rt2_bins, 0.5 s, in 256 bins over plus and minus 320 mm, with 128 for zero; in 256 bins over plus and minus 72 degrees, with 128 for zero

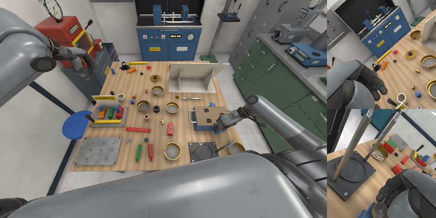R 318 -422 959, 1 1 -100, 4 100 1, 35, tips 17 21 124, 26 72 124, 6 72 125, -13 40 67. L 547 215 1286, 1 0 -100, -97 26 -1, 26, tips 16 -25 124, 25 -68 124, 6 -68 125, -13 -40 67. Base. Head -11 57. Camera 120 -15 1587, 54 -11 -84, -20 -98 0

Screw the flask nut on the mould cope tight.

0 128 128 127 127 127 222 191 128 130 128 128 126 128 128 126 128 128 128 128 128 128 128 128 128 128 185 128 128 128 128 128 128 128 128 128 128 128 128 128 128 128 128 128
